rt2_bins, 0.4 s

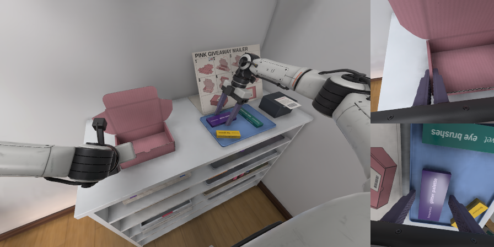R 562 -397 20, -1 26 -96, -100 -4 0, 80. L 511 81 29, 65 2 -76, 3 -100 0, 6. Base. Head -22 42. Camera 147 -31 450, 69 -28 -67, -37 -93 0

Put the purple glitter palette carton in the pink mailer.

0 128 127 127 128 128 128 149 128 128 128 128 128 128 251 128 128 128 128 128
